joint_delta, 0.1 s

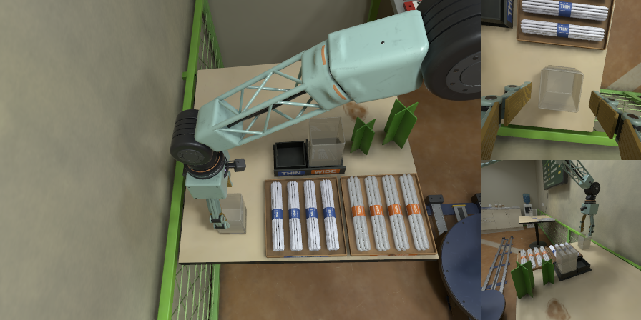R joints 3 61 63 0 57 -1, 1032 -58 161, -1 0 -100, 3 100 0, 112. Torso joints 167. Camera 856 324 1070, 13 -49 -86, -99 -2 -13

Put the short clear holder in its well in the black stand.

R501501503501495498500
